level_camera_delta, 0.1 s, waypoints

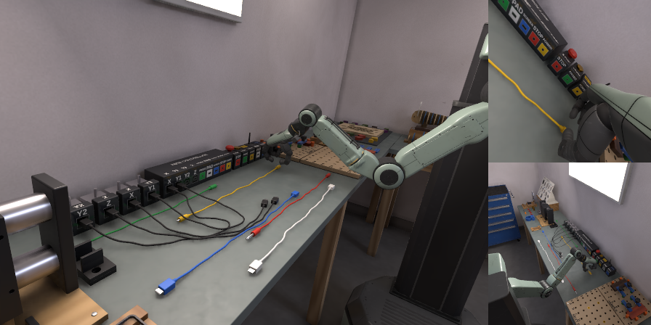R 175 396 1170, 13 97 21, -84 0 54, 12, tips 22 34 129, 24 78 131, 8 52 90, -13 49 80. Base. Camera 425, 3 33 94, 100 -9 0

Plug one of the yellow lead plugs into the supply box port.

R507511511500500500501t500499500i500500500m500500500r500500500 B500500500
